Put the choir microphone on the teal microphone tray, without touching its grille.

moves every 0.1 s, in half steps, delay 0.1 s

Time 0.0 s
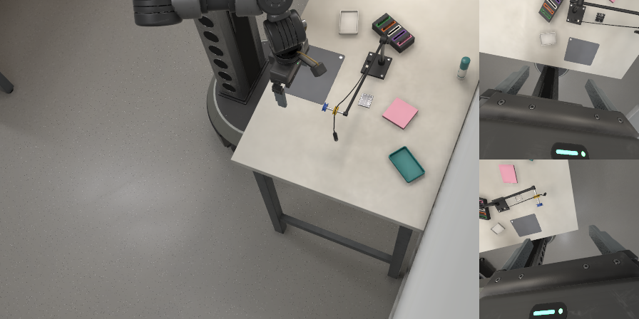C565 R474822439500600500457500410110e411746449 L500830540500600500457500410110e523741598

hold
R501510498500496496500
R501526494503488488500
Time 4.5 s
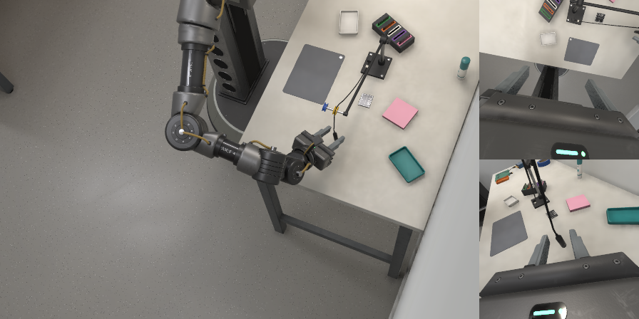C565 R498906445561544566573500432040e401856428 L500830540500600500457500410110e523741598

R500500500498500499469
hold
hold
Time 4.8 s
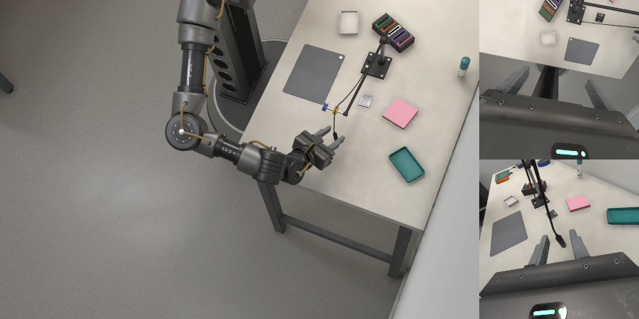C565 R498906445561544566573500432040e401856428 L500830540500600500457500410110e523741598

hold
hold
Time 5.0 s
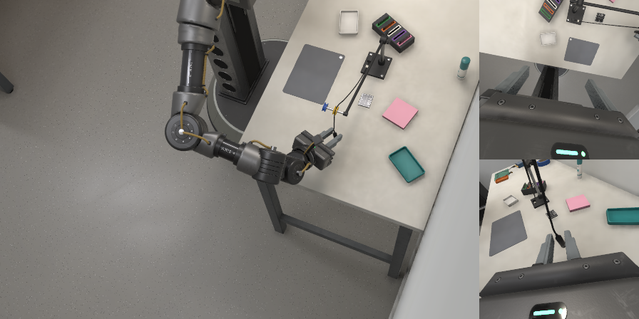C565 R498906445562544565573499432014e401856428 L500830540500600500457500410110e523741598

hold
hold
R499500502500500500497
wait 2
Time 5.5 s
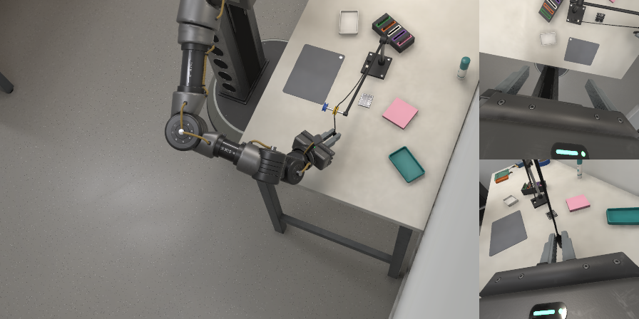C565 R498906445562544565573499432011e401856428 L500830540500600500457500410110e523741598

R500498500
hold
hold
R500500500
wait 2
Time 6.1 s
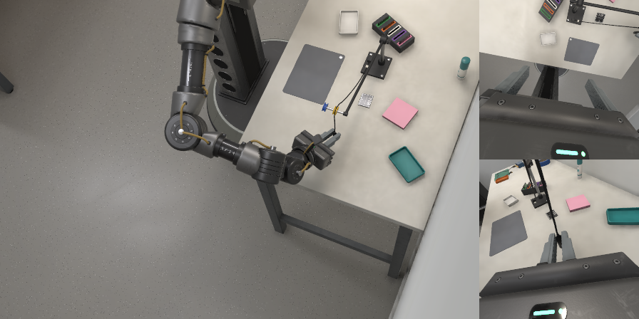C565 R498906445562544565573499432011e401856428 L500830540500600500457500410110e523741598

R485484498500496500500
R467464497502492501500
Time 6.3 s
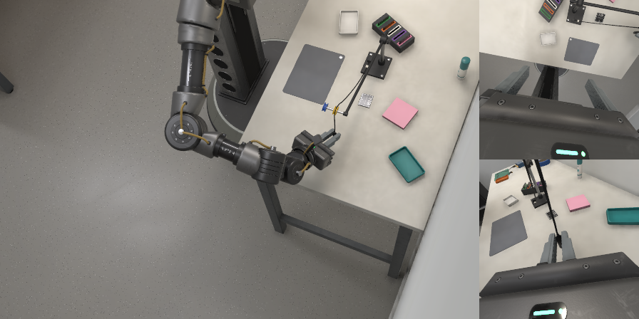C565 R498906445562544565573499432011e401856428 L500830540500600500457500410110e523741598

R446436494500486500500
R431418494500482500500
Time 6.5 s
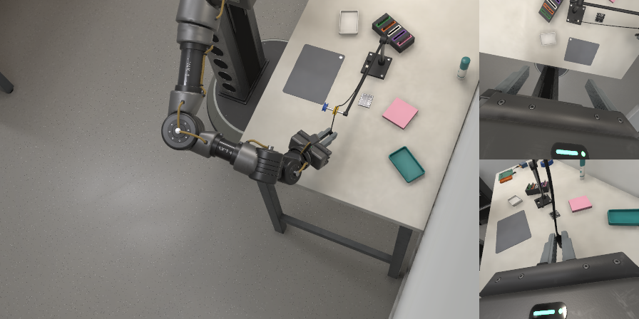C565 R494902445559544567575500434011e399853428 L500830539500600500457500410110e523741598

R430402493500478500500
R437396493502478501500
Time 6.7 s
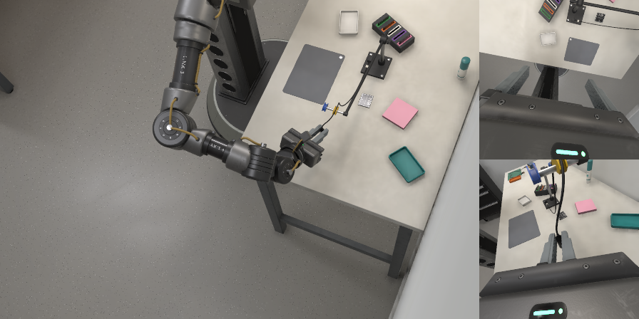C565 R488894444555544571579499438011e396847426 L500830539500600500457500410110e523741598

R454388496502478501500
R468384502500478500500
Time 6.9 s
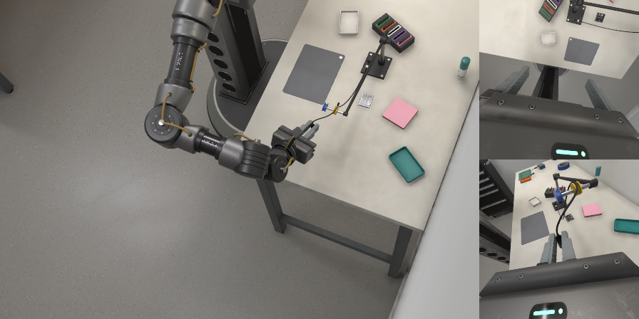C565 R482884443550544574583500444011e393839424 L500830540500600500457500410110e523741598

R490384517500478500500e518448485
R504384533502478501500e530456485
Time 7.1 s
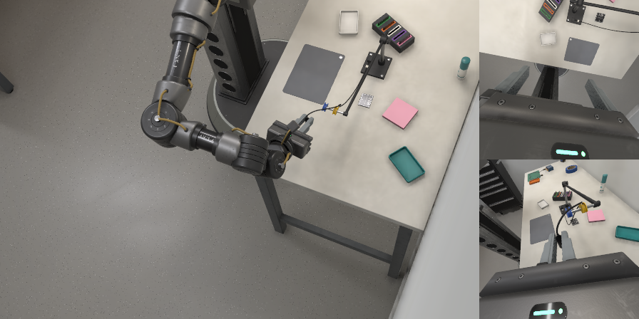C565 R480873443545544577587500450011e393833423 L500830540500600500457500410110e523741598

R516388549502478501500e538468487
R520396556503478499500e541474489
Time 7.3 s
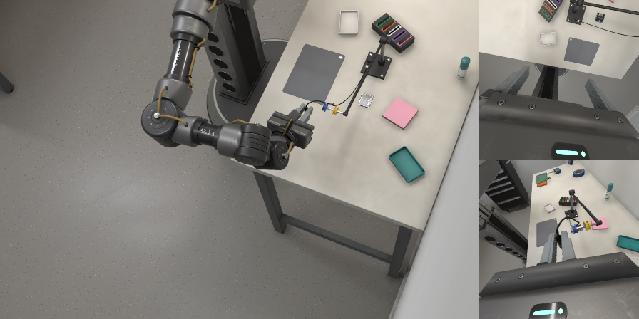C565 R480863447539544581590500456011e395829422 L500830540500600500457500410110e523741598

R520420553501482498500e535482492
R515440541500486500500e531484495
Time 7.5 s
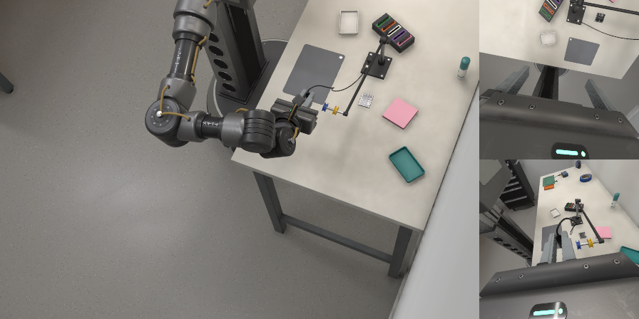C565 R483852453533544584593500463011e400825420 L500830540500600500457500410110e523741598

R509468524e519492495
R504486509e508496498
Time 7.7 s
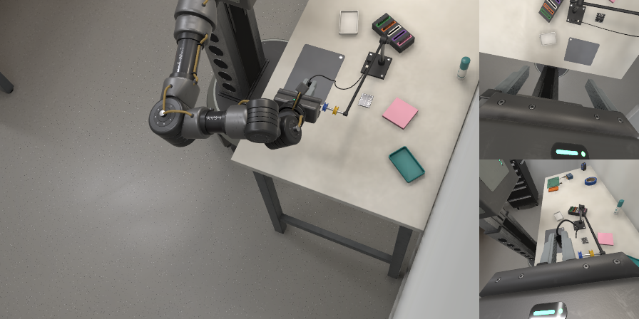C565 R484848456531545584594500466011e401825420 L500830540500600500457500410110e523741598

hold
hold
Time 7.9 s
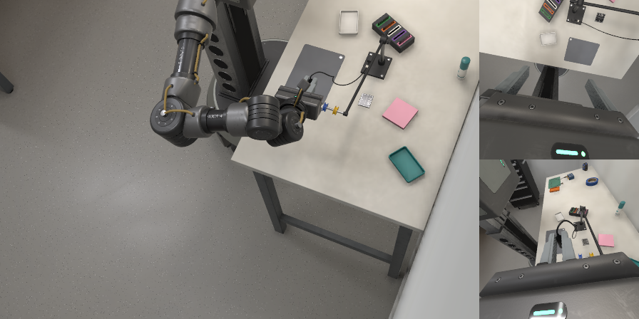C565 R484848456530545584594501466011e403824419 L500830540500600500457500410110e523741598

hold
hold
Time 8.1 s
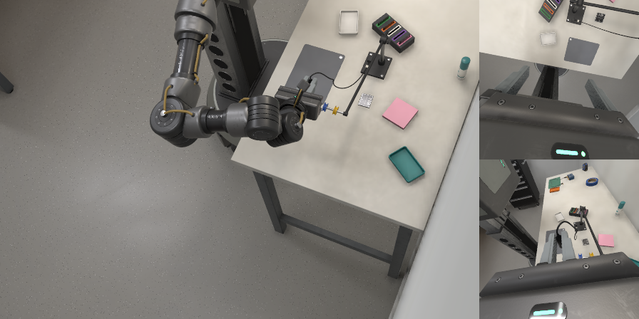C565 R484848456530544584594500466011e403824419 L500830539500600500457500410110e523741598

hold
hold
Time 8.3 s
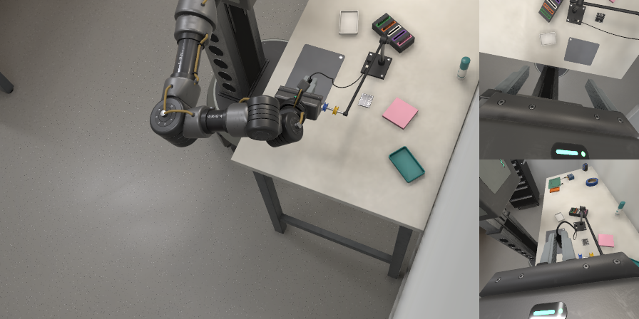C565 R484847456530544584594500466011e403824419 L500830540500600500457500410110e523741598

hold
hold
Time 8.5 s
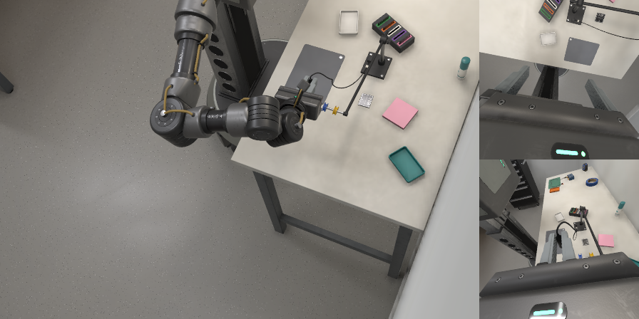C565 R484848456530544584594500466011e403824419 L500830540500600500457500410110e523741598

hold
hold
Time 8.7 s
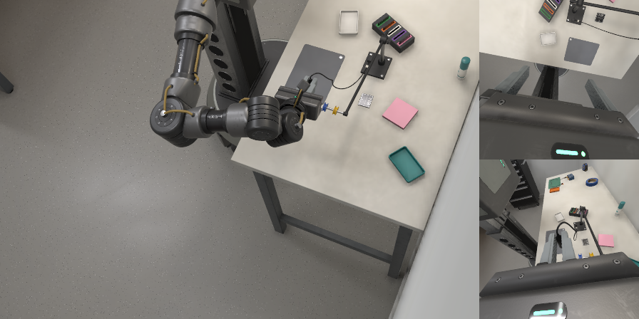C565 R484848456530544584594500466011e403824419 L500830540500600500457500410110e523741598

hold
R485518498495498501500
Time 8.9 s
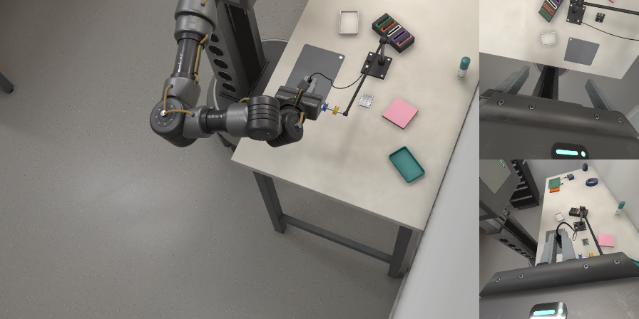C565 R484848456530544584594500466011e403824419 L500830540500600500457500410110e523741598

R468540495488498505500e474482501
R448572486477496507500e464476507
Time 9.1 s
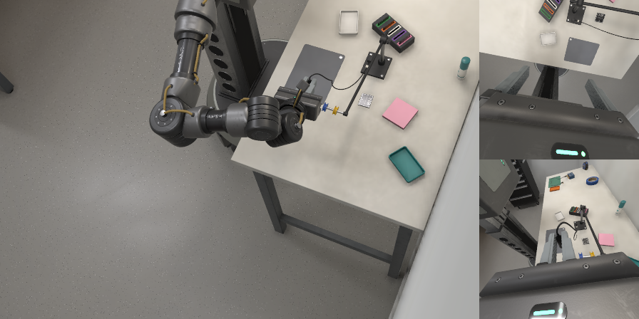C565 R483849456529546584594500467011e402824419 L500830540500600500457500410110e523741598

R437592472469496510500e463478508
R438604456465494512500e481490505
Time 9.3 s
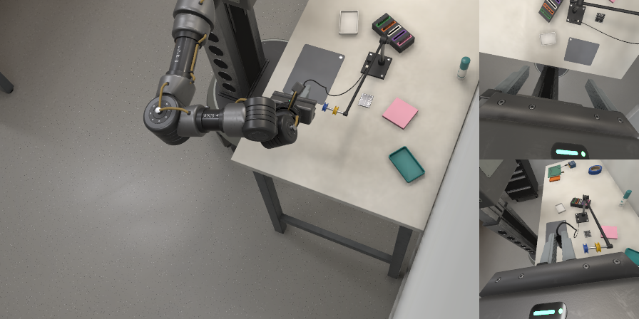C565 R478856455527553580595500468011e399822420 L500830540500600500457500410110e523741598

R448604442465492512500e499494502
R466594431466492510500e514490496
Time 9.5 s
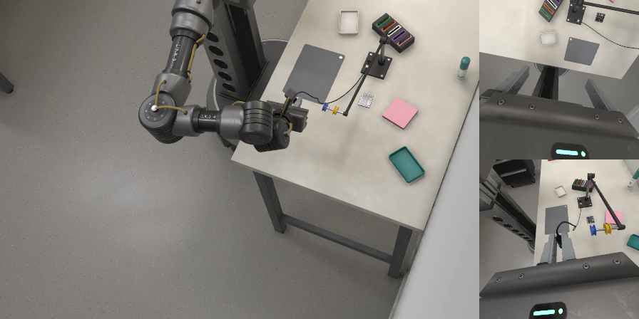C565 R472866450524563574595500470011e396821420 L500830540500600500457500410110e523741598

R481584426467492509500e526484495
R499574418467490509500e547480491 Le499500502
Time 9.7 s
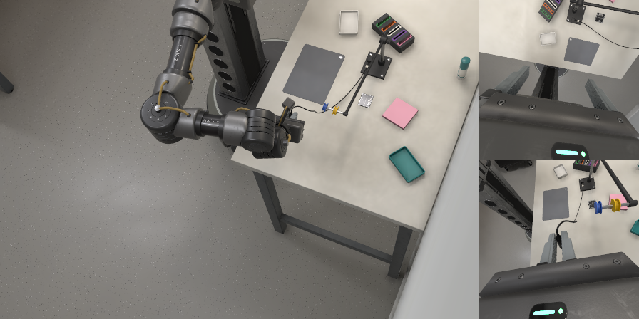C565 R468875444520571568596500472011e397820420 L500830539500600500457500410110e523741598

R517572408464488509500e573476487
R542566404462488510500e594476486
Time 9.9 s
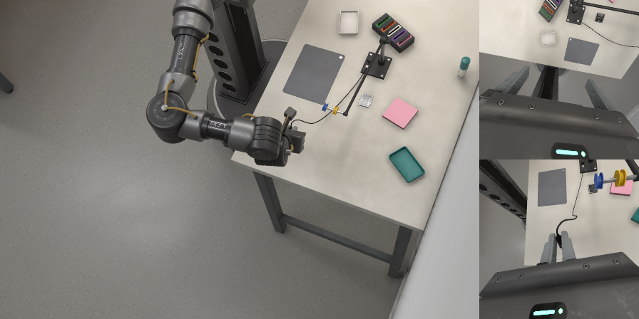C565 R468882436516577561597500475011e401818419 L500830540500600500457500410110e524740598

R567554405460488509500e613468492
R587542414459486506500e624460498
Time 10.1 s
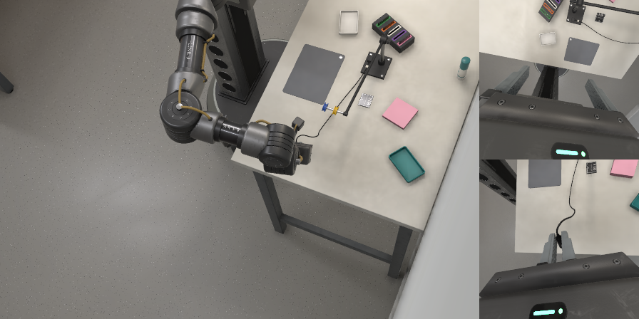C565 R472889427511585552598500479011e409816418 L500830539500600500457500410110e523741598

R601530423459484506500e635450507
R610520435458484505500e638460518
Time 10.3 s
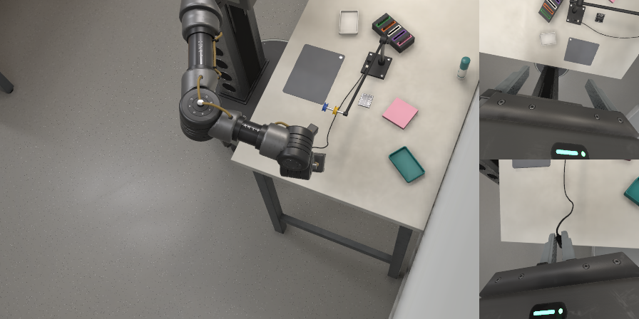C565 R482893417506592539599500485011e427811418 L500830539500600500457500410110e523741598

R617514443458484505500e637474527
R624514459460484502500e629486534
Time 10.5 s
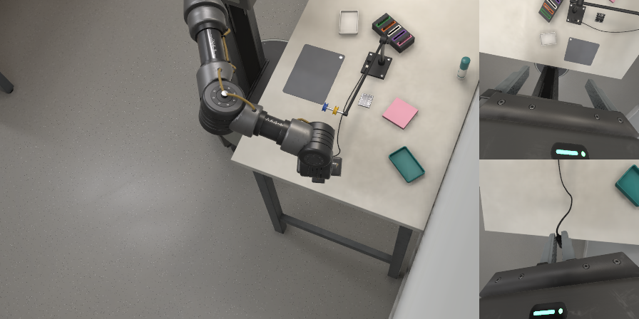C565 R490895413503595530599501489011e433809419 L500830540500600500457500410110e523741598

R624520475460482502500e625498541
R624526494459482499500
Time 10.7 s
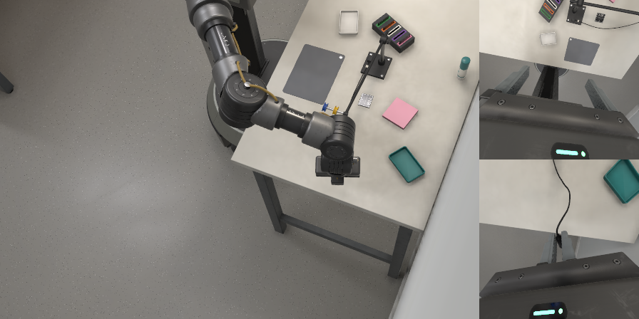C565 R504897408500599515600501496011e451807424 L500830540500600500457500410110e523741598

R621532511459480499500
R618536525460480497500
